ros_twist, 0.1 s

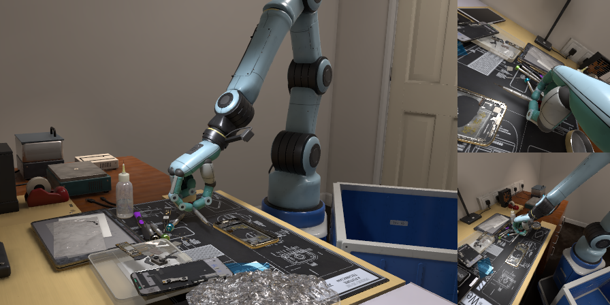R 456 418 24, -4 10 -99, 75 66 3, 0, tips 21 45 128, 22 65 130, 8 53 76, -12 50 68, -26 50 62. Camera 180 1314 361, 21 -96 -21, -98 -21 2

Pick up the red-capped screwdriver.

twist: {linear: {x: -0.002, y: -0.010, z: 0.007}, angular: {x: 0.00, y: 0.00, z: 0.00}}
gripper: {position: 0.000}
thumb: {thumb_x: 0.002, thumb_y: 0.015, thumb_z: -0.006}
index: {index_x: 0.000, index_y: 0.000, index_z: 0.000}
middle: {middle_x: 0.000, middle_y: 0.000, middle_z: 0.000}
ring: {ring_x: 0.001, ring_y: 0.009, ring_z: -0.020}
little: {little_x: 0.000, little_y: 0.000, little_z: 0.000}
